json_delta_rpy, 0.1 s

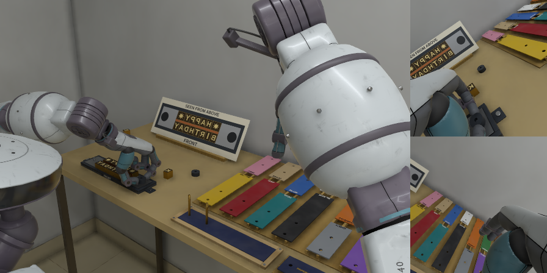R 651 -320 286, 0 0 -100, 100 0 0, 119, tips 21 -14 152, 30 130 154, 6 130 155. L 664 153 15, 4 -4 -100, -99 12 -5, 9, tips 25 -38 133, 26 -77 135, 9 -56 78. Base. Camera 24 -617 562, 71 59 -38, 64 -77 1

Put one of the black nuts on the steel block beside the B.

{"left": {"position": {"x": 0.4, "y": -0.3, "z": 0.0}, "rotation": {"roll": -0.1, "pitch": -0.1, "yaw": -8.1}, "grip": 0.00}}
